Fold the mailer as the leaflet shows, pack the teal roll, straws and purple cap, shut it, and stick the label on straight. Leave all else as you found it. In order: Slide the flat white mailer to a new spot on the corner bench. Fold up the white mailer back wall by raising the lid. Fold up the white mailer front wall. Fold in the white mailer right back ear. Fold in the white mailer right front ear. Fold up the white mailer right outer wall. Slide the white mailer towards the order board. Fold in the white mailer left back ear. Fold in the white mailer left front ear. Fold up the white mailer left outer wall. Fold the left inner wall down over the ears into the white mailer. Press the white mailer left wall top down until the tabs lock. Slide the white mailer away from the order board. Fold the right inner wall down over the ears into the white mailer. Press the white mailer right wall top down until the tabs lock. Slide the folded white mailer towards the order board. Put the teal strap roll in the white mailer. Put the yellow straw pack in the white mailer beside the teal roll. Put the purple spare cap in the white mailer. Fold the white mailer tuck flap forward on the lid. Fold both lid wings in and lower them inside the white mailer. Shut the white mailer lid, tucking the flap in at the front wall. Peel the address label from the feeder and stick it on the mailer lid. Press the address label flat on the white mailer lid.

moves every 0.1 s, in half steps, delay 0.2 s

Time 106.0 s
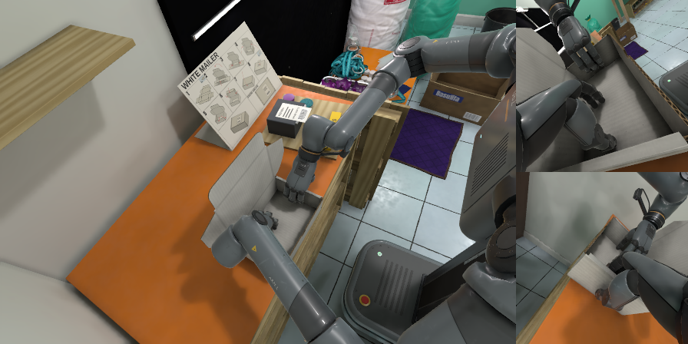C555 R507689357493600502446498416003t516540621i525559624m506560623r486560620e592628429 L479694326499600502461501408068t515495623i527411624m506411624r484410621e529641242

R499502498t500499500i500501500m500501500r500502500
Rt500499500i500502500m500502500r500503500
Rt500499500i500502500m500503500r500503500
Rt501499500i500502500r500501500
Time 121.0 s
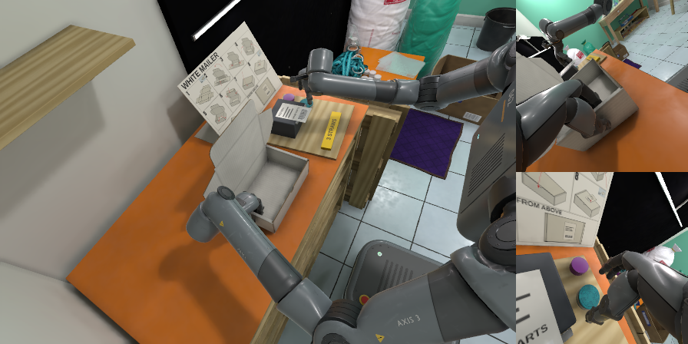C555 R520682465500600500482500598076t516500624i528592625m506593625r483593621e610653416 L472686340507599510444512418009t517466624i525441625m506442624r487443621e519639260

R502536499 Lt500512500i501488499m500488500r499488500
R502520499 Lt500509500r499490500
R500506500 Li500496500r499493500
Re502496506 Lr500497500
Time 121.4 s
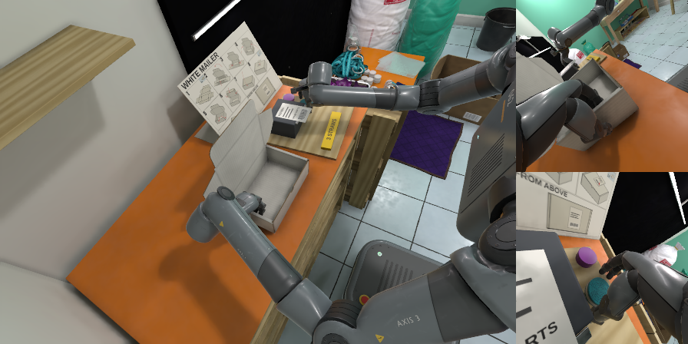C555 R520690465500600500482500598076t516500624i528592625m506593625r483593621e611654415 L472686340507599510444512418030t517477623i526430624m506430624r486432621e519639260

hold
hold
Rt500502500i500499500m500497500r500498500
Rt500504500i500497500m500495500r500496500
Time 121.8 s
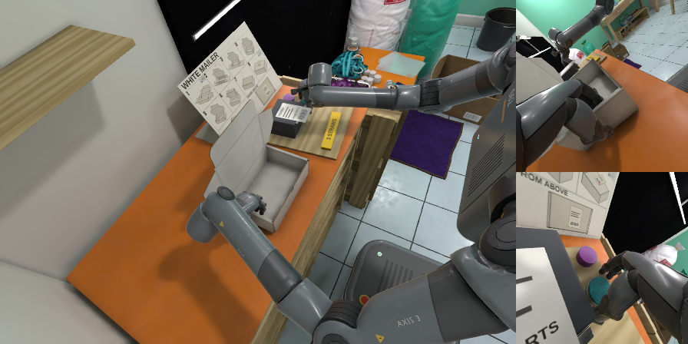C555 R520690465500600500482500598075t516501624i528592625m506593625r483593621e611654415 L472686340507599510444512418033t517478623i526429624m506429624r485429621e519639260

Rm500495500
Rt500504500i500497500m500495500r500496500
Rt500504500i500497500m500495500r500496500 L500500500
Rm500495500r500496500
Rt500503500i500497500m500495500r500496500
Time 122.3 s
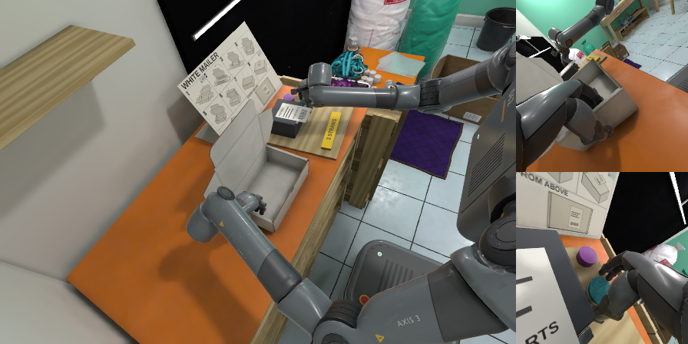C555 R520690465500600500482500598066t517505624i527589625m506587625r484588621e611654415 L472686340507599510444512418033t517478623i526429624m506429624r485429621e519639260

Rt500504500i500497500m500495500r500495500
Ri500497500m500495500r500495500
Rt500504500i500497500m500495500r500495500
Rt500504500i500496500m500495500r500495500
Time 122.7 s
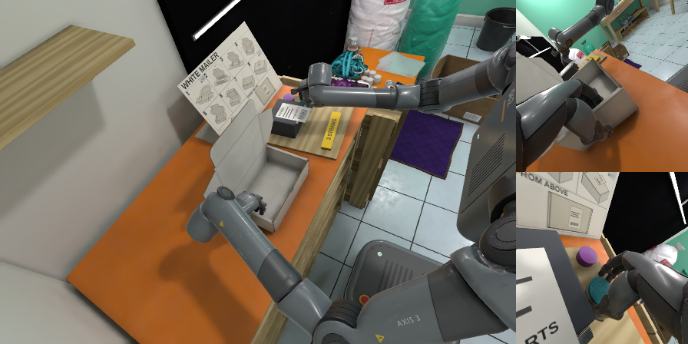C555 R520690465500600500482500598057t517509624i527585625m506580625r484582621e611654415 L472686340507599510444512418033t517478623i526429624m506429624r485429621e519639260

Rt500504500m500495500r500495500
Rt500499500i500496500m500500499r500494500
Ri500495500r501494500
Rr501494499
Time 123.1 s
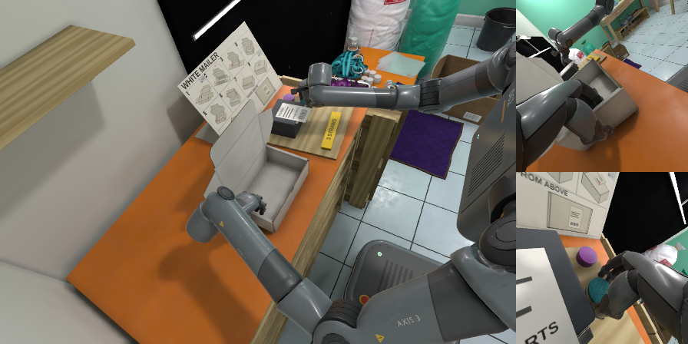C555 R520690465500600500482500598051t517511624i527582625m506576625r485576621e611654415 L472686340507599510444512418033t517478623i526429624m506429624r485429621e519639260

Ri500495500m500500501r501494500
Ri499494500m500501501r500494500
Ri499494500r500495500
Rt500504500i500498500m500499500r500503500
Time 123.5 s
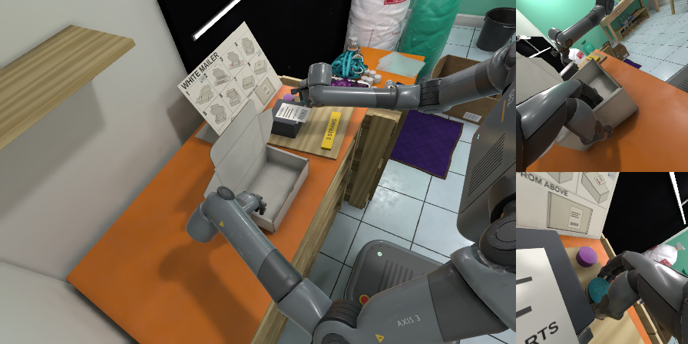C555 R520690465500600500482500598051t517510624i526577625m506578625r486568621e611654415 L472686340507599510444512418033t517478623i526429624m506429624r485429621e519639260

Rt501510499i500496499m500497499
Rt501515499i500494498m500496499
Rt501514498i499492498
Rt501515498i499490498m500495499
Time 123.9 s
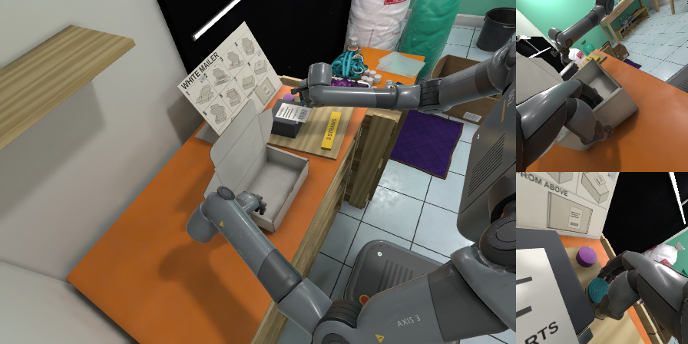C555 R520690465500600500482500598048t517512624i526576625m506577624r485570621e612654415 L472686340507599510444512418033t517478623i526429624m506429624r485429621e519639260

Rr500499500
Rt501514499
hold
hold
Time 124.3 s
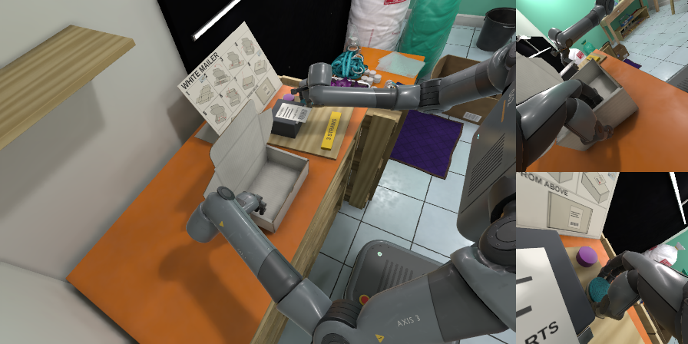C555 R520690465500600500482500598047t516513623i526576625m506576624r485570621e612654415 L472686340507599510444512418033t517478623i526429624m506429624r485429621e519639260

R500456500 L500494500
R500410500 L500488500
R499390498500498500500 L500484500
R501398491500496500500 L502484499
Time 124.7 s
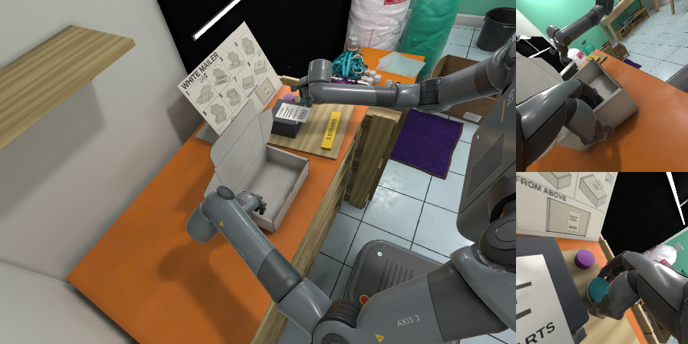C555 R520681465500600500482500598047t516513624i526576625m506576624r485569621e610653417 L472685340507599510444512418033t517478623i526429624m506429624r485429621e518639260

R499418470500484500500e498486516 L502484499
R499442451500472500500 L500486500
R499470440500464500500 L500484500
R499490434499462498500 L500484500
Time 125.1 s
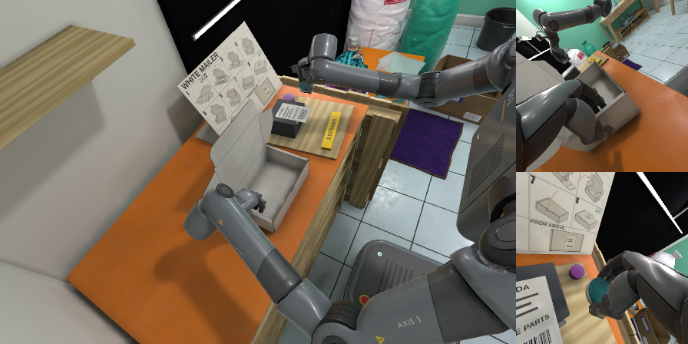C555 R520663459500600500471500596047t516513624i526576625m506576624r485569621e610650420 L472682340507599510444512418033t517478623i526429624m506429624r485429621e518638259

R500500431499462498500 L500484500
R499502434500462500500 L500484500
R499502434498462501500 L500484500
R499500434498462501500 L502486499
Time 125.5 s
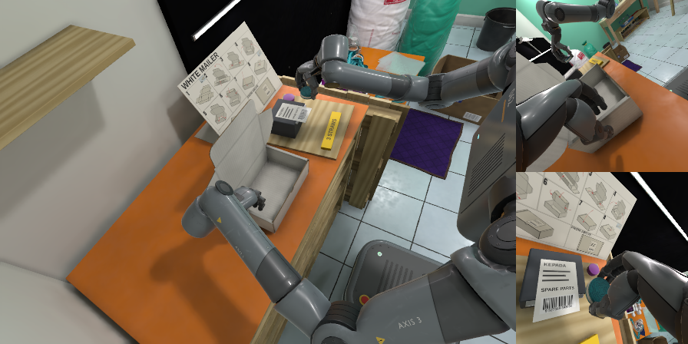C555 R519662445500600501445499583047t516513624i526576625m506576624r485569621e615653418 L472678340507599510443512418033t517478623i526429624m506429624r485429621e517637259

R499500434498462501500 L502486499
R499500434499462498500 L499486498
R498500432500462500500 L499484498
R499500434500462500500 L499486498
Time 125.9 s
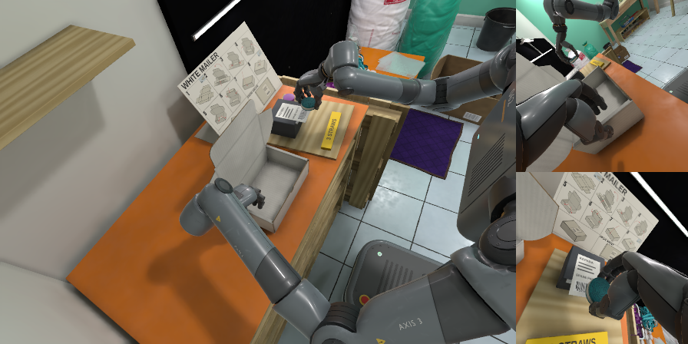C555 R519662430500600501423500564047t516513624i526576625m506576624r485569621e619654417 L472675339507599510444512418033t517478623i526429624m506429624r485429621e517637258

R499500434498462501500e510500504 L498486496
R499500435497462499500 L498486494500498500500
R498500436499462498500t503514498 L498486494
R496500437500462500500 L497488493
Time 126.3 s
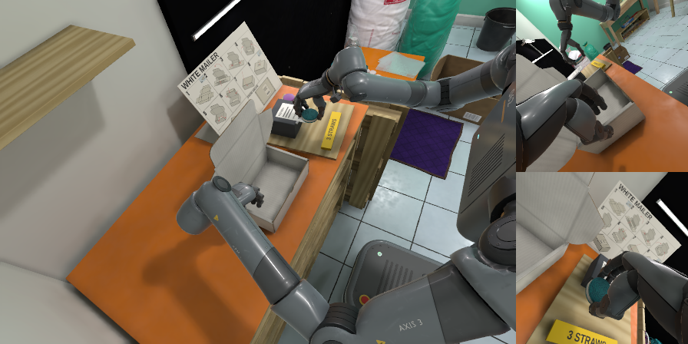C555 R519662416500600500408500540047t516513624i526576625m506576624r485569621e621655417 L471672339507599510444512418033t517478623i526429624m506429624r485429621e517636258

R493502442498462501500 L496488491500498500500
R489504448498462501500 L497490488
R485504454500462500500 L497492488
R483506459500464500500 L495492489500498500500
